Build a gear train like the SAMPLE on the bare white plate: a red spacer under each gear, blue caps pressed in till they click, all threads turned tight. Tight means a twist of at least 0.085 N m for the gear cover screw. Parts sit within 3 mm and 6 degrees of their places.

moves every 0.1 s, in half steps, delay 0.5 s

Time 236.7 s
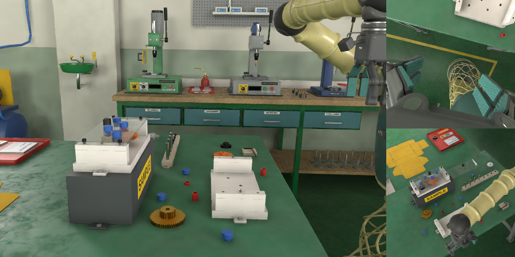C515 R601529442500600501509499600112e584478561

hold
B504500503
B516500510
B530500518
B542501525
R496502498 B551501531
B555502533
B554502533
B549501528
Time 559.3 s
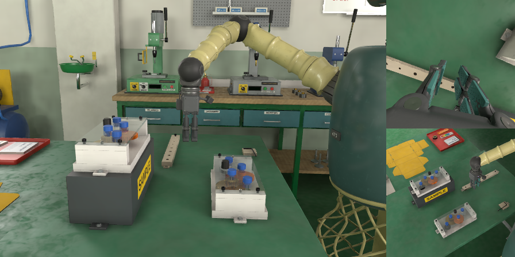C515 R498579543500600500510500401030e550483641

R478512600502470500500
R480512600502468500500
R478512600502468500500e540540550
R478510598502470500500
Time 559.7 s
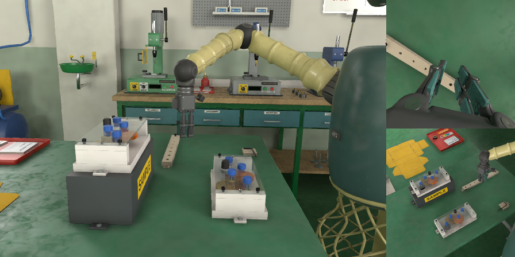C515 R493582565501600500533500406030e559491658

R479512594502472500500
R485508575502478500500
R490504553502484500500
R494502527
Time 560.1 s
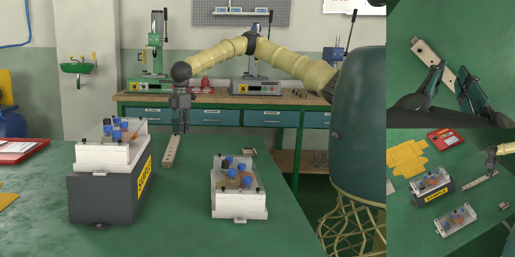C515 R488584588500600500555500416030e568499670

R497500505500498500500
hold
hold
hold
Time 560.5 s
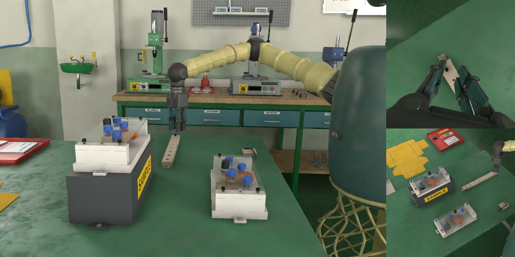C515 R484587607500600500570500429030e576506679

hold
hold
R501498496
hold
hold
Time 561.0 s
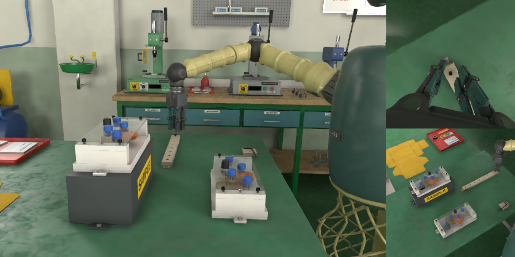C515 R483587609500600500572500430030e577507680

hold
R502512498500500500492
R505524497
R503528497
R502524498
R502514498
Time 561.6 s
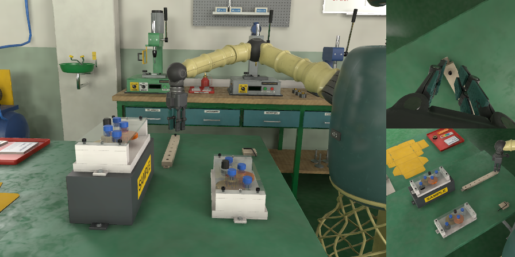C515 R483587608500600500572500430030e577507680

hold
hold
R500498500500500500478
hold
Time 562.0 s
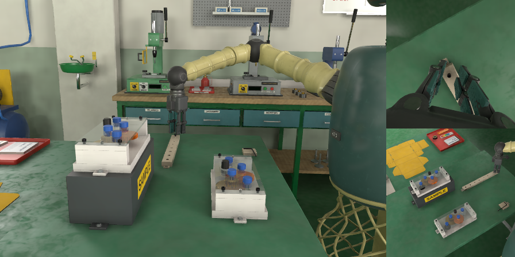C515 R483591608500600500572500430030e576508679

R500500498
hold
hold
hold
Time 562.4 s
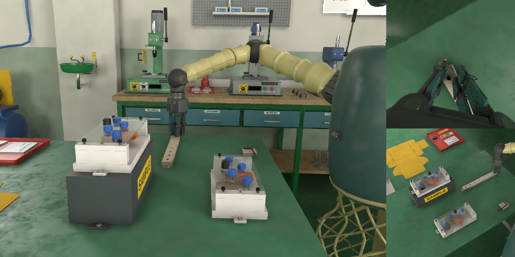C515 R484593608500600500572500430022e576508679

R500478498
R501456496
R507438487502496500500
R514432474502488500500
R520446455500464500500
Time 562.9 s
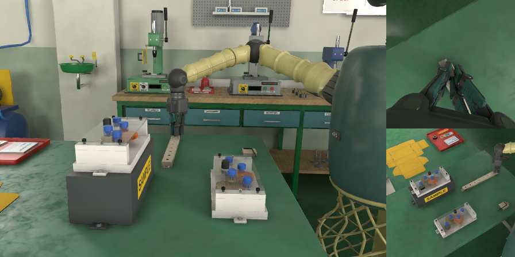C515 R483593608500600500572500430009e576508679

R527466443500440498500
R533484434500430498500e484496488
R540492425498428500500
R542496421498428500500
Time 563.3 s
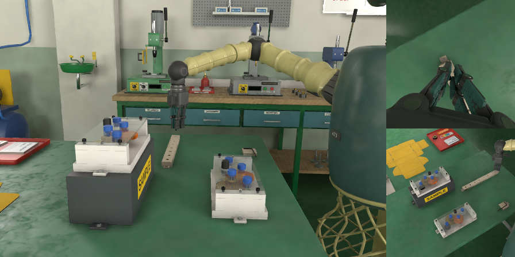C515 R485581605500600501574501433009e578504679

R541496419500428500500
R541496419500428498500
R540496421498428498500
R542496421498428498500
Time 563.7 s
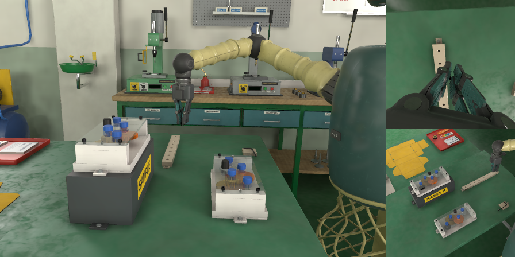C515 R491576593500600501596500471009e576502677

R542496421498428500500
R540496421498428500500e466496468
R543496419498428500500
R542496421498428498500
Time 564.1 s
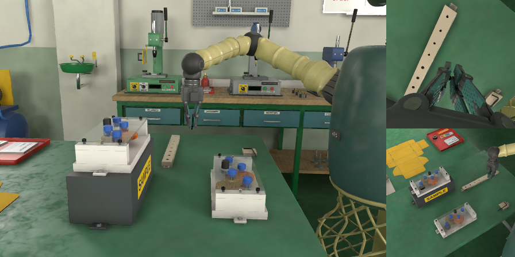C515 R500576576500600501596500526009e570500672

R540496421498428498500
R541496419498428500500
R542496421498428500500
R542496421500428500500
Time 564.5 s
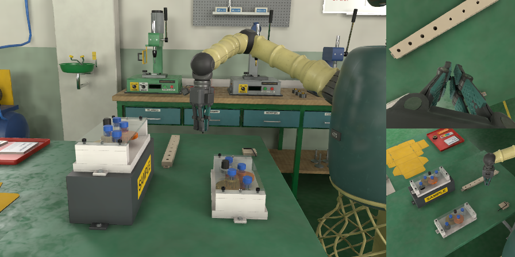C515 R510575559500600501567500574009e563497665

R540496421500428500500e455498445
R540498421498428500500
R542498421498428498500
R542496421498428498500
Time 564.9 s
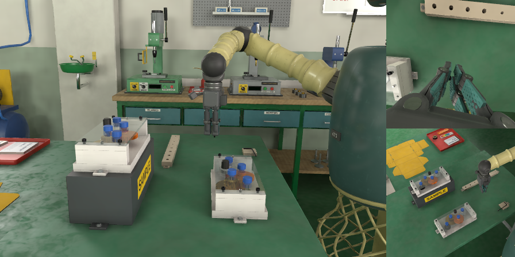C515 R519574541500600501518499598009e555494655

R542496421498428500500
R540496423498430500500
R539498429498434500500
R532498442498446500500
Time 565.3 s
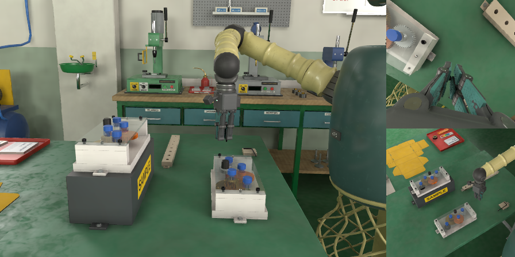C515 R528574524500600501462499593009e545493642

R522498458500462500500
R511498478500480500500
hold
hold
